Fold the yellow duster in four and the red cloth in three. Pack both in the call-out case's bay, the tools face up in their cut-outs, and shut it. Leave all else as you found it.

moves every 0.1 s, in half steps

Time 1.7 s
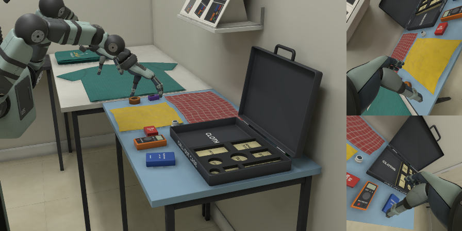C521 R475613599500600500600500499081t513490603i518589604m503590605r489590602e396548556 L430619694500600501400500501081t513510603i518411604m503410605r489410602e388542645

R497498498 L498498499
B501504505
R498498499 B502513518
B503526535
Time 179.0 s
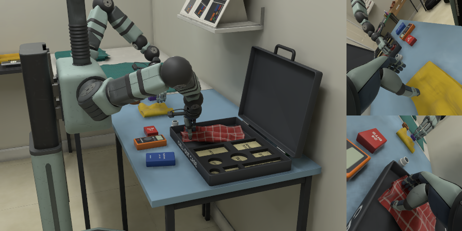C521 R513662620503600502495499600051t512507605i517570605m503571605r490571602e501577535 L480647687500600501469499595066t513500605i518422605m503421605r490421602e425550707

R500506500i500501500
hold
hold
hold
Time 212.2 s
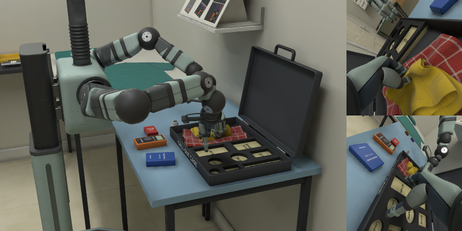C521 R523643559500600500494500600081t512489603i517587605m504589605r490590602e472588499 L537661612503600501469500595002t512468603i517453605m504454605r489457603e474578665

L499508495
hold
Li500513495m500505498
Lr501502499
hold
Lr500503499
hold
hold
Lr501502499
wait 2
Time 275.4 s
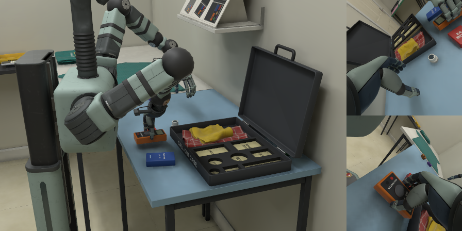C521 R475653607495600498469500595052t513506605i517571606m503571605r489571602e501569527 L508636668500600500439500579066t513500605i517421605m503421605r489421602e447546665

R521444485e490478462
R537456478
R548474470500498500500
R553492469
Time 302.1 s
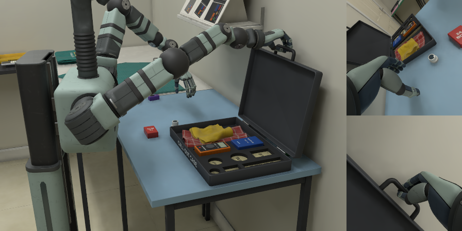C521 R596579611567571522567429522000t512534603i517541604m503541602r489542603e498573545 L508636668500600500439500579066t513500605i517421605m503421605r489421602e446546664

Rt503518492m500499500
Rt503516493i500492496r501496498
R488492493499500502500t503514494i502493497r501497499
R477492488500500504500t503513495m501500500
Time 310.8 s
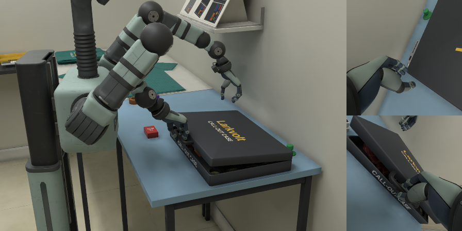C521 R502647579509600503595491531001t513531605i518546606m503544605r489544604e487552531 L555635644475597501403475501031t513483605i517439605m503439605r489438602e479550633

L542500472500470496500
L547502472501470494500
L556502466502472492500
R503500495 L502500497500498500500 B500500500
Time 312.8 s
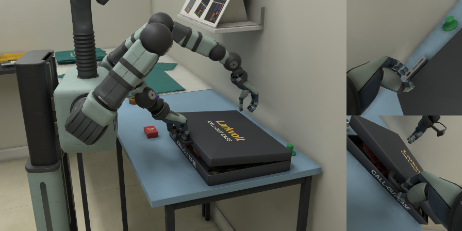C521 R502648579509600503594491531001t513530605i518544605m503543605r489542603e487553531 L570641629482598494407481470031t513483605i517439605m503439605r489438602e488558621

L533508511
L533510511
L527512509
L521514508
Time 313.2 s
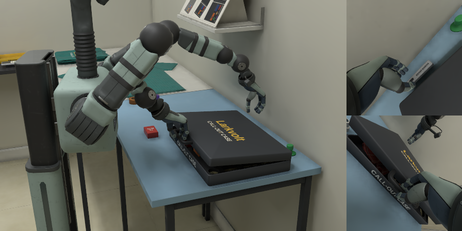C521 R502648579509600503594491531001t513530605i518544605m503543605r489542603e487553531 L577644631482598494407481470031t513483605i517439605m503439605r489438602e493565623

R497498498 L513514505
L508510502
hold
L498500499
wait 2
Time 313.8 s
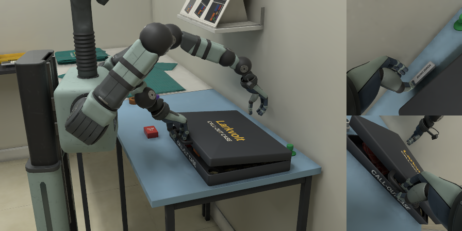C521 R501648579509600503594491532001t513530605i518544605m503544605r489543603e487553531 L579646632482598494407481470031t513483605i517439605m503439605r489438602e495568624

L497498498
hold
L497500498501500503500
L499504497499500506500
L502510497496500511500
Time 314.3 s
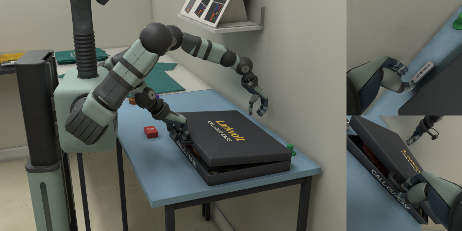C521 R501648579509600503594491532001t513530605i518544605m503544605r489543603e487553531 L579647632478597493407477470031t513483605i517439605m503439605r489438602e496570624

L503514495494500518500
L503516495493502519500
L500518496495502516500
L498518499498500511500
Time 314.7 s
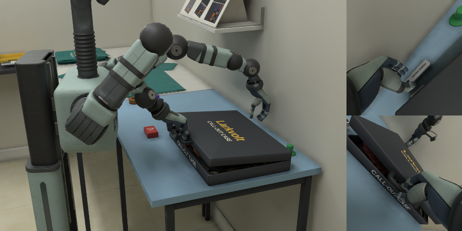C521 R501648579509600503594491531001t513530605i518544605m503544605r489543603e487553531 L580651631466593490411464472031t513483605i517439605m503439605r489438602e501579627

L498518499499500506500
L497518498
L497518498
L497518498
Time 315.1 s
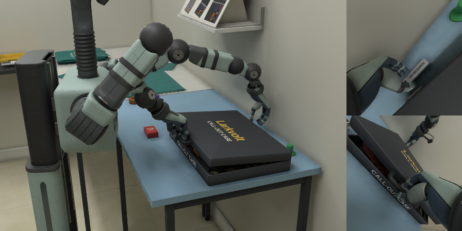C521 R501648579509600503594491532001t513530605i518544605m503544605r489543603e487552531 L580655630464593489412462472031t513483605i517439605m503439605r489438602e502583627

L497518498
L496518500
L496518500
L498516499
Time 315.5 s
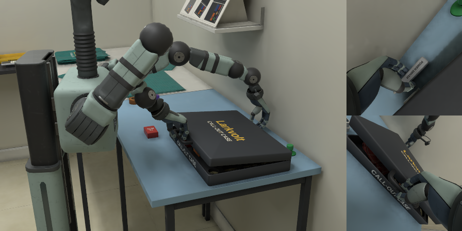C521 R501648579509600503594491532001t513530605i518544605m503544605r489543603e487553531 L580660631464593489412462472031t513483605i517439605m503439605r489438602e503585627

L498514499
L497512498
L496508500
L497502498
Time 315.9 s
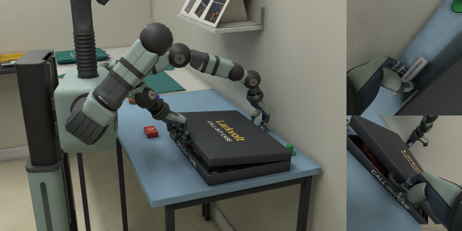C521 R501648579509600503594491532001t513530605i518544605m503544605r489543603e487553531 L580662631464593489411463472031t513483605i517439605m503439605r489438602e503587627

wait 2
Lt500496500i500503500m500504500r500503500
Lt500495500i500504500m500505500r500505500
Lt500495500i500504500m500505500r500505500
Lt500495500i500504500m500505500r500505500
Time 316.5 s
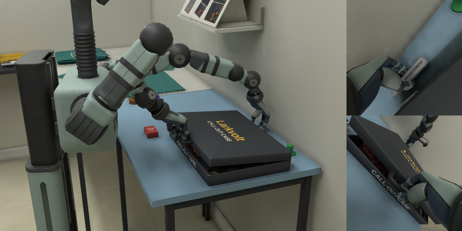C521 R501648579509600503594491532001t513530605i518544605m503544605r489543603e487553531 L580662630464593489412463472023t513479605i517443605m503443605r489443602e503587627

L496498500t500500499i500504500m500503500r500505500
Lt500496499i500501500m500501499r500505500
Lt501488497i500504499m500502499
L498498499t502480494i500507497m500504498
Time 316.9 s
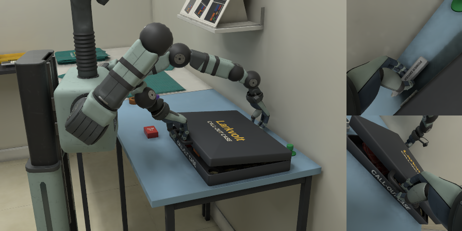C521 R501648579509600503594491532001t513530605i518544605m503544605r489543603e487553531 L580662631464593489412463472020t513478604i517445605m503445605r489447603e503587627

Lt502479493i500509497m500505498r501504499
Lt501481494i500510497m500506498
hold
hold
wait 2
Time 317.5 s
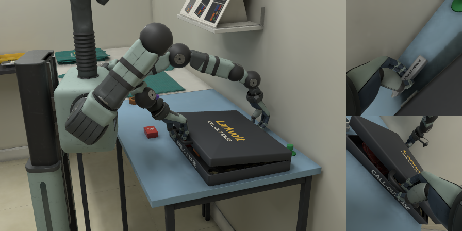C521 R501648579509600503594491532001t513530605i518544605m503544605r489543603e487553531 L580662631464593489411463472019t513476604i518445605m503445605r490447603e503587627

hold
L496500495
hold
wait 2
L497486498
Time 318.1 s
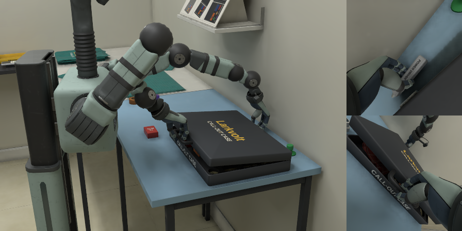C521 R501648579509600503594491532001t513530605i518544605m503544605r489543603e487553531 L580662630464593489411463472019t514476604i518445605m503445605r490447602e503587627

L497472498
L498454499
L497444498
L497438498t499483494i500511497r500505498
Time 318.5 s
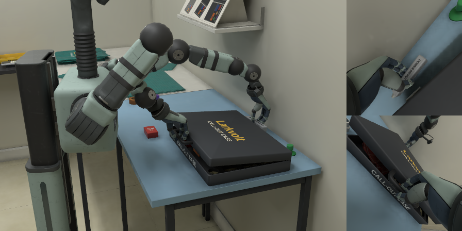C521 R501648579509600503594491532001t513530605i518544605m503544605r489543603e487553531 L580654630464593489412463472018t514476604i518444605m503445605r490447602e502582627

L495438497
L485442494
L473448491
L460460485
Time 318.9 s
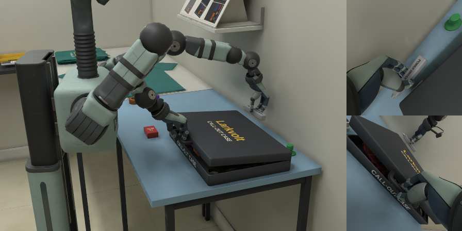C521 R501648579509600503594491532001t513530605i518544605m503544605r489543603e487552531 L577642629464593489412463472018t514476604i518445605m503445605r489448602e498573626

L450472482
L446482482500504500500
L443488482499506502500
L442492484499508502500
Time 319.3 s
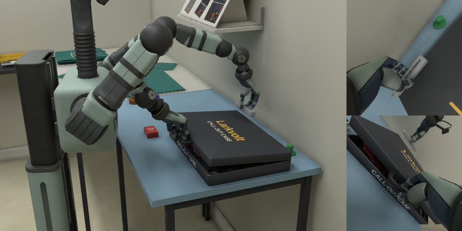C521 R501648579509600503594491532001t513530605i518544605m503544605r489543603e487553531 L566638626464593490411462474018t514476604i518445605m503445605r489448602e490561624

L442494484500510500500
L442494484499512502500
L441494486499512502500
L443494489499514502500
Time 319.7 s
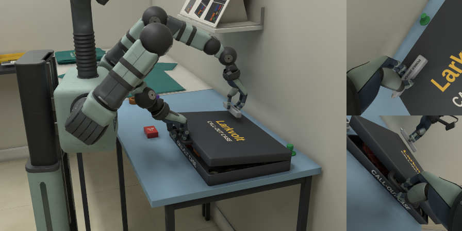C521 R501648579509600503594491532001t513530605i518544605m503544605r489543603e487553531 L553637623462592493409462482018t514476604i518445605m503445605r489448602e482552622

L442494491500518500500t498483494
L441494497500522500500
L443494506500526500500
R498498499 L451496515499530497500
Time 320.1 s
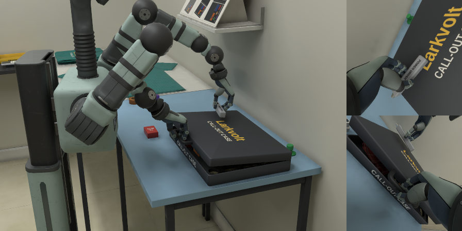C521 R501648579509600503594491532001t513530605i518544605m503544605r489543603e487553531 L541637623462592499408462497018t513476604i518445605m503445605r489448602e473545622

L456496523500532496500
L460496527500530496500
L464496530499530497500
L466498529498532496500
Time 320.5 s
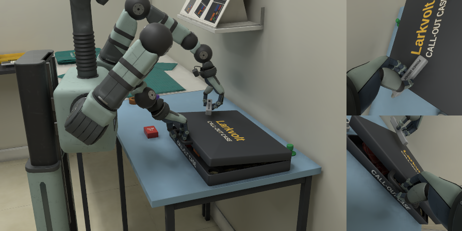C521 R501648579509600503594491531001t513530605i518544605m503544605r489543603e487553531 L532636629465593508409464519018t513476604i518445605m503445605r489448602e468542626

L470498531498532496500
L473496533499530497500
L475496534501530498500
L477498531501532498500
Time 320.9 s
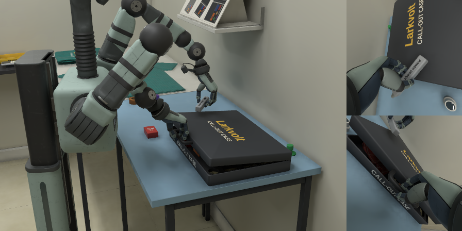C521 R501648579509600503594491531001t513530605i518544605m503544605r489543603e487553531 L526636637470594514415467540018t513476604i518445605m503445605r489448602e464540631

L482500531499532497500
L486500531498530499500
L489502531500532500500
L490506529500532500500
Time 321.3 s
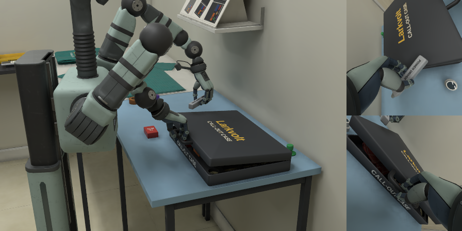C521 R501648579509600503594491531001t513530605i518544605m503544605r489543603e487553531 L524636644475595521427467560018t513476604i518445605m503445605r489448602e464541636

L491508527500530500500
L491508527501530498500
L491510527503532499500
L492512525502532501500
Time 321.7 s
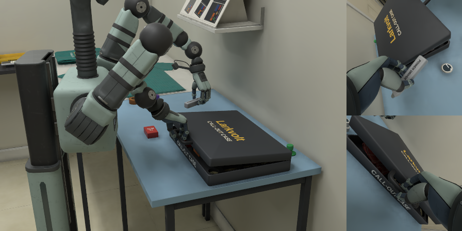C521 R501648579509600503594491531001t513530605i518544605m503544605r489543603e487553531 L522639651481594527444467576018t513476604i518445605m503445605r489448602e467543640

L494516526500530500500
L491520527500530500500
L492524528500530500500
L496534523500524500500
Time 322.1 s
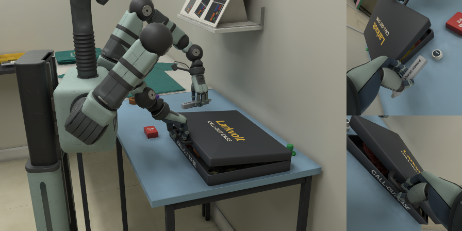C521 R501648579509600503594491531001t513530605i518544605m503544605r489543603e487553531 L521644658487594530463467587018t513476604i518445605m503445605r489448602e471547644

L499544518501516498500
L501546510501510498500
L501540505500506500500t498483495i499511496
L501530503
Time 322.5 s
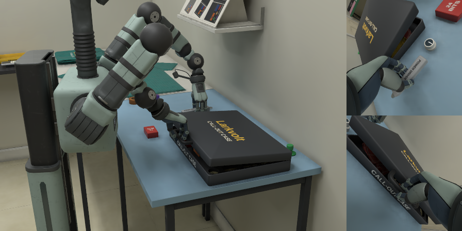C521 R502648579509600503594491531001t513530605i518544605m503544605r489543603e487553531 L522654661490594531471467590018t513476604i518445605m503445605r489448602e477552647

L498520499
L499510497
hold
L497498498
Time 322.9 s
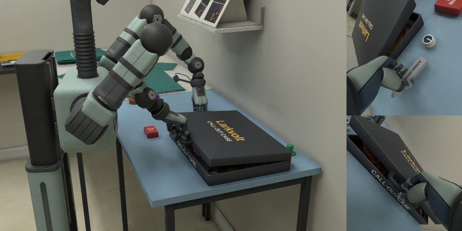C521 R502648579509600503594491532001t513530605i518544605m503543605r489543603e487553531 L522657661490594531472467590019t512477604i517446605m503446605r489448602e479554648

hold
hold
L498500499
L499504497
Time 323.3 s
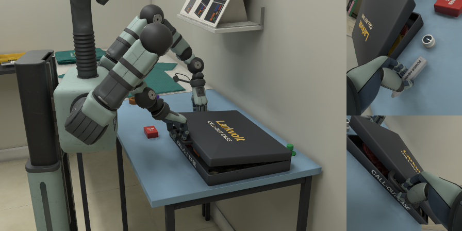C521 R501648579509600503594491532001t513530605i518544605m503544605r489543603e487553531 L522657661490594531472467590019t512477604i517446605m503446605r489448602e479554648

L499510497
L498512499
L498514499
L497514498
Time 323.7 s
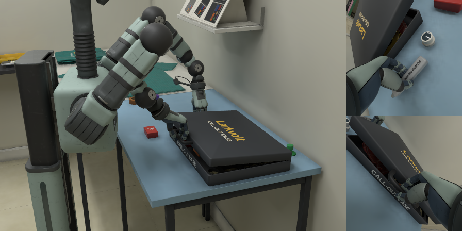C521 R501648579509600503594491531001t513530605i518544605m503544605r489543603e487553531 L522660661490594531472467590019t512477604i517446605m503446605r489448602e481556648

L497512498
L499510497
L499508497
L498504499
